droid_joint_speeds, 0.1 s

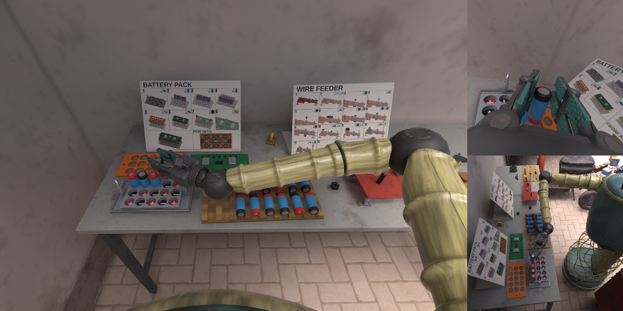R joints 87 14 71 116 -28 34 106, 579 362 163, 31 95 -8, 95 -30 11, 31. Torso joints 630. Base. Camera 132 17 664, 71 16 -69, 21 -98 0

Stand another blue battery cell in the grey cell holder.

[-0.27, -0.01, -0.01, -0.14, -0.32, -0.06, 0.05, 0.82, -0.005, 0.000, 0.000, 0.00]
